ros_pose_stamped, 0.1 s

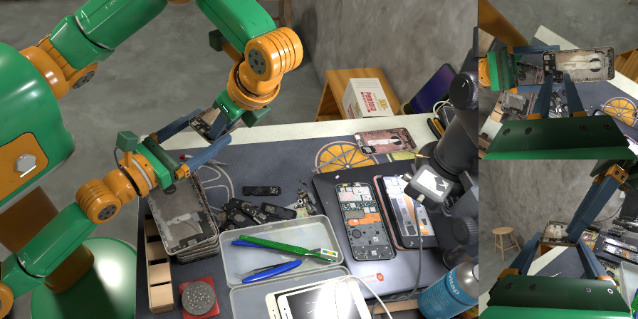R 266 299 136, 17 99 1, 99 -17 -1, 69. L 294 299 155, -40 6 -92, 15 99 0, 23. Camera 565 -36 640, -34 49 -80, 80 61 4
right_pose: {position: {x: 0.2664, y: 0.2994, z: 0.1356}, orientation: {x: -0.539, y: -0.450, z: -0.543, w: 0.461}}
right_gripper: {position: 0.0689}
left_pose: {position: {x: 0.2938, y: 0.2992, z: 0.1547}, orientation: {x: -0.074, y: -0.976, z: -0.016, w: 0.205}}
left_gripper: {position: 0.0229}

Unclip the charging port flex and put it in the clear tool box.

right_pose: {position: {x: 0.2662, y: 0.2992, z: 0.1358}, orientation: {x: -0.537, y: -0.450, z: -0.543, w: 0.462}}
right_gripper: {position: 0.0589}
left_pose: {position: {x: 0.2937, y: 0.2989, z: 0.1538}, orientation: {x: -0.074, y: -0.976, z: -0.016, w: 0.204}}
